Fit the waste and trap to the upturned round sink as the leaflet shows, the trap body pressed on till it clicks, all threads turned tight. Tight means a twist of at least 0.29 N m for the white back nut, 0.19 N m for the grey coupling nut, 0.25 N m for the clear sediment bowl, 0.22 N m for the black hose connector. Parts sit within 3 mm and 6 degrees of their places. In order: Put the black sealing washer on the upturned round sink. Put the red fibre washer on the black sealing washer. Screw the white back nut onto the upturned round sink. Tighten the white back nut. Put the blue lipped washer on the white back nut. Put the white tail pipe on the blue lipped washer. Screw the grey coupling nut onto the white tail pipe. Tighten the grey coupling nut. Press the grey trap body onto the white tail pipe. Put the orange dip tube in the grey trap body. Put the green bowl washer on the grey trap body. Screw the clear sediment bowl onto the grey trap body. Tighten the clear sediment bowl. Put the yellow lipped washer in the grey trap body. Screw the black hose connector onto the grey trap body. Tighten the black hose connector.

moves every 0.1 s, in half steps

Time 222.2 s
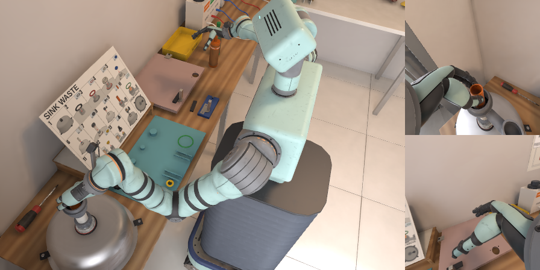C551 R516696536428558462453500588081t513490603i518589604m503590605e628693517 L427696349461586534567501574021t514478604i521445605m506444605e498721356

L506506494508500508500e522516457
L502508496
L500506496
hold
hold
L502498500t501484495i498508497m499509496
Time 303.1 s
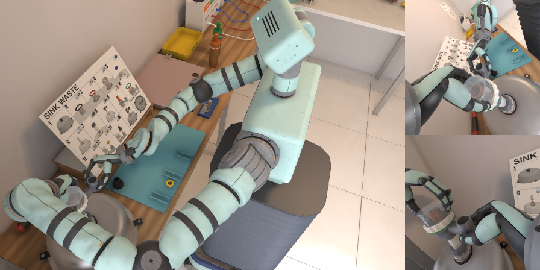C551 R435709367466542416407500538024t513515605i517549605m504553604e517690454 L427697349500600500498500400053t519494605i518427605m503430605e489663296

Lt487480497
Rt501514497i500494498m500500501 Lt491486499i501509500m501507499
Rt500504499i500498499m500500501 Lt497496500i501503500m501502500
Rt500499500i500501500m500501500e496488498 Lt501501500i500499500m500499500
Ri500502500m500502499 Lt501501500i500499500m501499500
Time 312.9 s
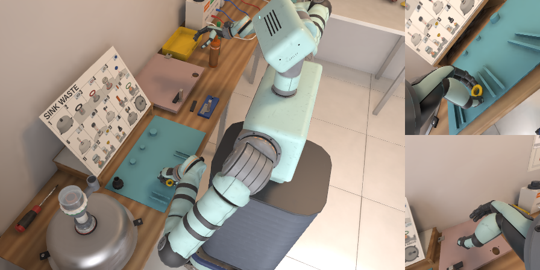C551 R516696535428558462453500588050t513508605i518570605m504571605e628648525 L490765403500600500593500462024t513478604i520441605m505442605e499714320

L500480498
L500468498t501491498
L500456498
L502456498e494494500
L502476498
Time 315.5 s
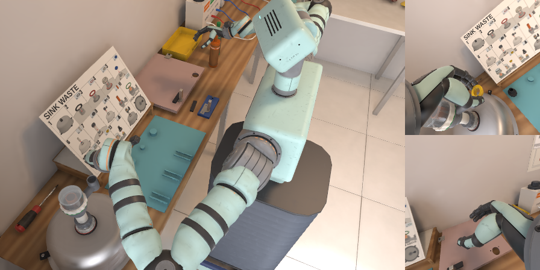C551 R516696535428557462453500588050t513508605i518570605m504571605e628648525 L443695372506598517593501462024t513479605i520441605m506442605e496664291

L458492456504500498500
L473518473
L489516487
L498504496
Lt500495499i500502499
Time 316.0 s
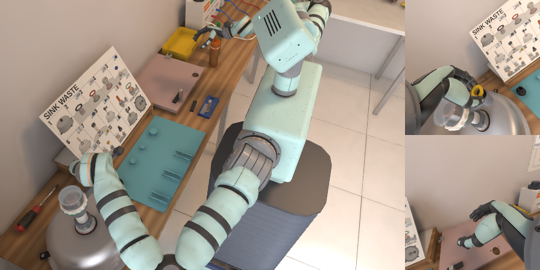C551 R516696535428558462453500588050t513508605i518570605m504571605e628648525 L436696366507598519593500462024t513479605i520441606m506442605e498665289

hold
Lt500496499
Lt500494499
L502498500i500503500
L502496502
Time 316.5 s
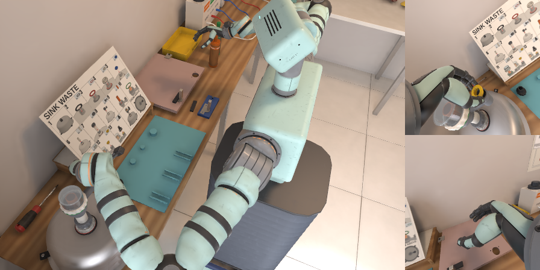C551 R516696535428558462453500588050t513508605i518570605m504571605e628648525 L436696366507598519593501462025t513479605i520441605m506442605e498665289

hold
hold
hold
L502504498i499502499
L502510498502500498500t500495498
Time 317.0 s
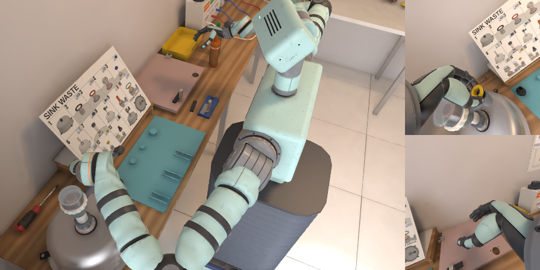C551 R516696535428558462453500588050t513508605i518570605m504571605e628648525 L436697366507598519593501462025t513479605i520442605m506442605e498665289

L502508498t500495499
L502504498t500494499
L500502498
L500502498498500502500t500493499
L502500500492500506500i500503500
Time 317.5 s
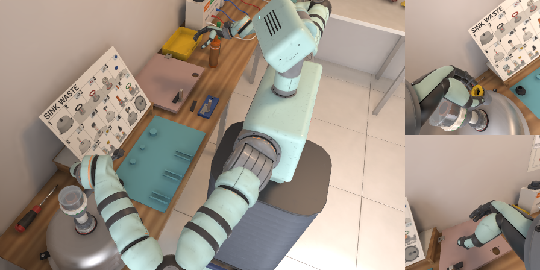C551 R516696535428558462453500588050t513508605i518570605m504571605e628648525 L436699366508598520593500462025t513479605i520441605m506442605e498666289

L504498502484500507500
L504498504482500507500
L504498504482500507500
L504496502490500505500
hold
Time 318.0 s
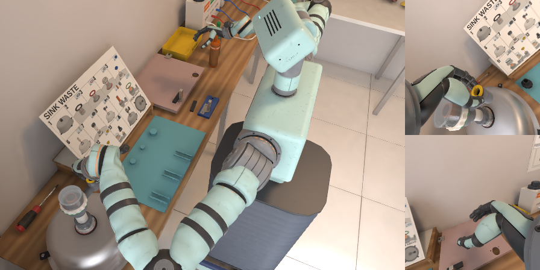C551 R516696535428558462453500588050t513508605i518570605m504571605e628648525 L436699366502600505593500462024t513479605i520441605m506442605e495665292

L502498498t500494499
L502498498500500500500
Lt500496499i500502499m500502499
Lt500498500i500501500m500501500
Lt500501500i500499500m500499500
Lt500501500i500498500
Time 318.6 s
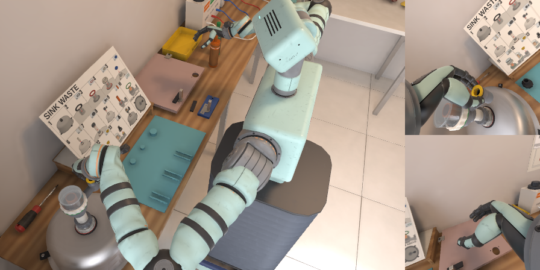C551 R516696535428558462453500588050t513508605i518570605m504571605e628648525 L436699366501600505593501462026t513480605i520441605m506442606e495665292

Lt500502500i500498500m500498500
Lt500502500i500497500m500497500
Lt500506500i500494500m500494500
Li500495500
Li500497500
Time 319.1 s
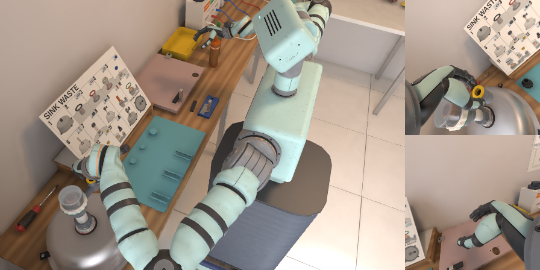C551 R516696535428558462453500588050t513508605i518570605m504571605e628648525 L436699366501600505593501462034t513484605i520436605m506437606e495665292

hold
hold
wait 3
L502494498
L502480498
L502462498
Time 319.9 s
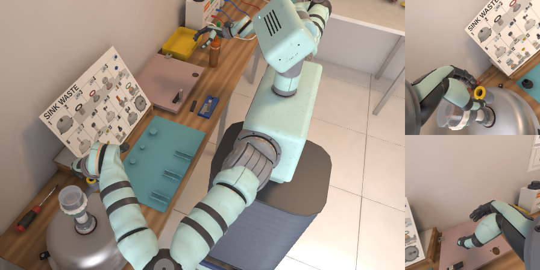C551 R516696535428558462453500588050t513508605i518570605m504571605e628648525 L436697366501600505593501462039t513487605i520435605m506435606e495664292

L500448496
L500444496
L502462498
L502486498
hold
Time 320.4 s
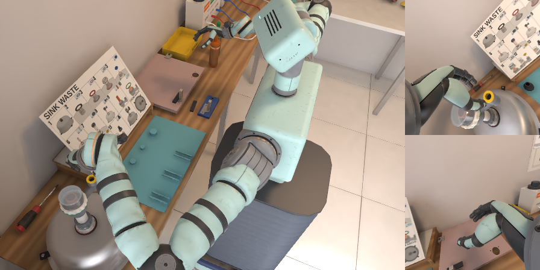C551 R516696535428558462453500588050t513508605i518570605m504571605e628648525 L436688366501600505593501462039t513487605i520435605m506435606e494658292

hold
hold
hold
L505518516501492510500t500504500i500496500m500496500e494526506
L508540534503484522500t500508500i500492500m500492500
L512552545507480526500
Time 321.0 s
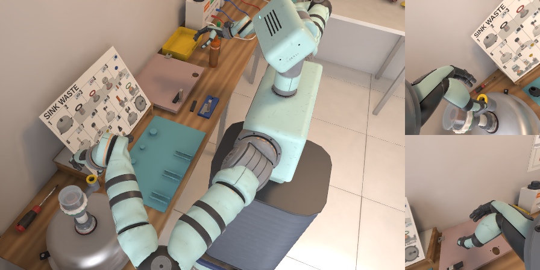C551 R516696535428558462453500588050t513508605i518570605m504571605e628648525 L436694371491599506595511470049t513491605i520430605m506430606e493663293

L513558551511478527500
L513564555513476525500
L513572555513476519500
L511580555513474511500
L511588555512472503500
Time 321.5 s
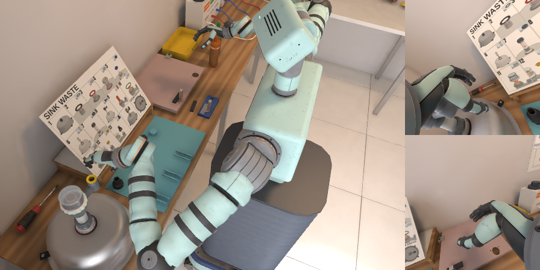C551 R516696535428558462453500588050t513508605i518570605m504571605e628648525 L438714386473595513596528496055t513495605i520427605m506427606e489688305

L509592551510472497500
L508592544507472490500
L506588536501474482500
L502580530495476476500
L501572524491478472500e499534568
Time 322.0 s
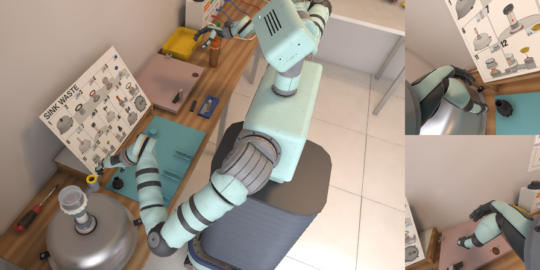C551 R516696535428558462453500588050t513508605i518570605m504571605e628648525 L440739397485599508597513520055t513495605i520427605m506427606e492710326

L499566518489480471500e497522562
L501562514491484478500e499518550
L501554510493490484500
L502532504496496492500
R502496496
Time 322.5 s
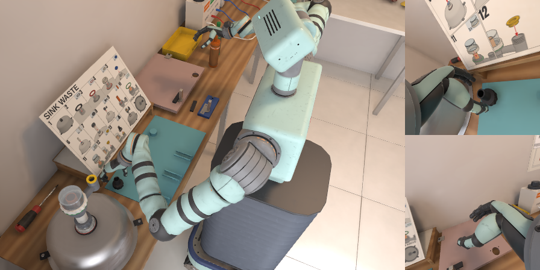C551 R516696535428557462453500588050t513508605i518570605m504571605e628648525 L440753401501600501595499530055t513495605i520427605m506427606e491714338

L502498496500500500500
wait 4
L500496498
hold
hold
L500498496
